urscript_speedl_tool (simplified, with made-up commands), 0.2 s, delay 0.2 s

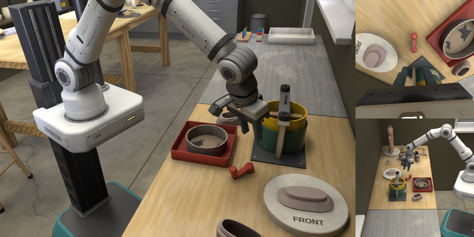R 179 451 661, 25 96 15, -54 1 84, 41. Base. Camera 594, -3 51 86, 100 6 0

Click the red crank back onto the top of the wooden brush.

speedl(in_tool([0.045, 0.000, 0.104, 0.04, -0.04, 0.06]), a=5)
rq_move(160)
set_base([0.000, 0.000, 0.00])
